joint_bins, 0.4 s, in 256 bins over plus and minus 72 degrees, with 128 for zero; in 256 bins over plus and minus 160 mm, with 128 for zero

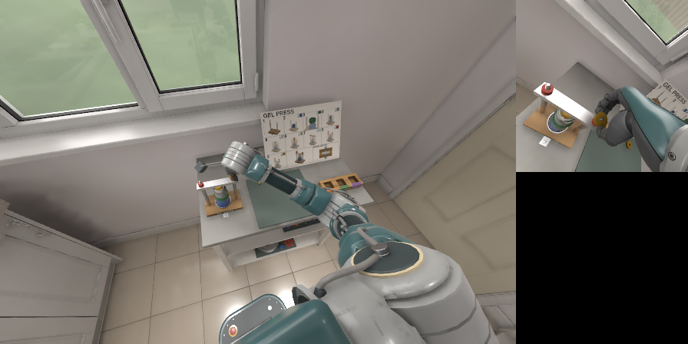R joints 30 33 -36 114 17 -91 51, 542 -130 196, 1 2 -100, 98 -18 0, 21, tips 6 29 123, 25 63 125, 7 68 126, -10 42 56, -22 42 51. Torso joints 800. Base. Head -26 51. Camera 122 -35 735, 56 -28 -78, -44 -90 0

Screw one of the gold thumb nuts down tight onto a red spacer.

128 128 128 128 128 128 128 87 129 121 128 128 134 128 128 133 127 128 128 130 128 127 129 128 128 128 128 128 128
